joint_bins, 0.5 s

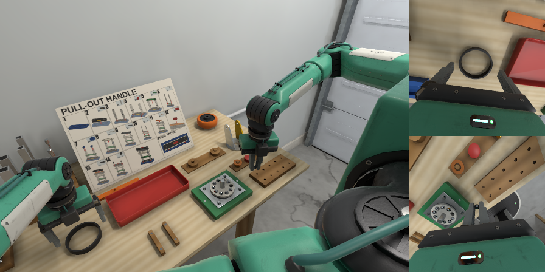R joints 82 30 -101 121 76 -81 125, 429 -69 84, 0 -1 -100, -54 -84 1, 11. L joints 80 62 -98 89 86 -72 26, 595 445 47, 0 -1 -100, -4 -100 1, 106. Torso joints 608. Base. Camera 103 403 598, 64 -51 -58, -64 -77 -2

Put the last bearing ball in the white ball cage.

128 88 134 97 135 125 136 0 128 128 128 128 128 128 129 245 129 128 128 128
